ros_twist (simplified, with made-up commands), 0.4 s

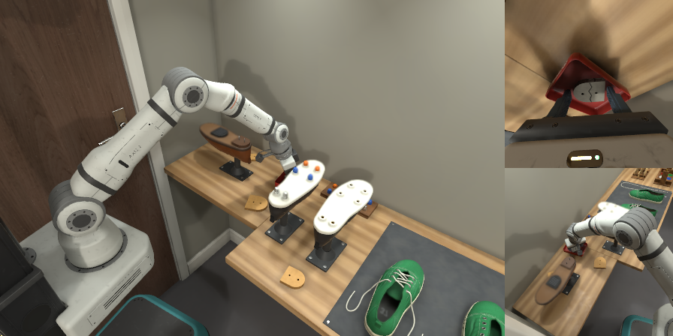R 665 -347 24, 21 -26 -94, 76 65 -1, 67. Camera -224 -668 778, 70 39 -60, 48 -88 -1

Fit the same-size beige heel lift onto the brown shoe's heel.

twist: {linear: {x: 0.001, y: -0.001, z: 0.185}, angular: {x: 0.00, y: 0.00, z: 0.00}}
gripper: {position: 0.076}
